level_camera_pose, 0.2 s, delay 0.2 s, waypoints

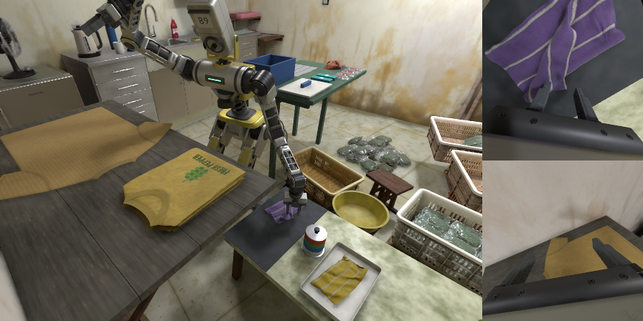R -544 103 978, -75 46 -48, -54 -1 84, 110. L 252 956 918, 0 100 0, 99 0 -14, 45. Base. Camera 1003, -1 56 83, 100 2 0
R364526494425546452446499584110 L563739480500600500599500486045 B500500500

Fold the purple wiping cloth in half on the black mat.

L563744479500600500600500492037
